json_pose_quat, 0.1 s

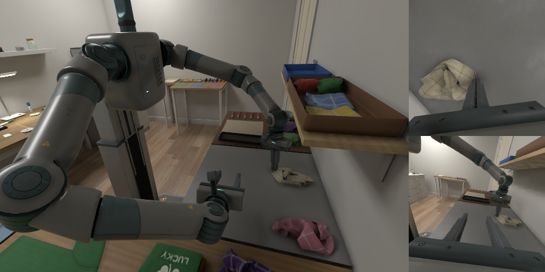R 500 -234 935, 0 97 -26, 100 0 0, 56. L 677 76 773, 6 -3 -100, -89 46 -7, 2. Camera 591 -769 1377, -27 85 -46, 96 28 -5
{"right": {"position": [0.500, -0.234, 0.935], "rotation": [0.430, -0.562, -0.561, -0.430], "gripper": 0.056}, "left": {"position": [0.677, 0.076, 0.773], "rotation": [0.019, -0.521, 0.853, -0.028], "gripper": 0.002}}

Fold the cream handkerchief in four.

{"right": {"position": [0.501, -0.234, 0.935], "rotation": [0.430, -0.562, -0.561, -0.429]}, "left": {"position": [0.676, 0.077, 0.773], "rotation": [0.015, -0.521, 0.853, -0.026], "gripper": 0.000}}
